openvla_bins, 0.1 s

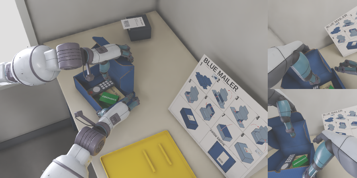R -73 65 1312, -7 -22 97, 90 -44 -3, 119, tips 22 -19 149, 29 130 153, 6 136 152. L -62 -85 1278, 28 42 86, -73 68 -9, 96, tips 21 0 153, 30 -116 154, 6 -116 154. Base. Camera 1141, 0 -63 -77

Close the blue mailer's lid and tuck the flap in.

128 128 128 128 128 128 255 128 128 128 128 128 128 128 128 128 120 132 123 124 123 132 206 128 128 128 128 128 128 128 128 128 128 128 128
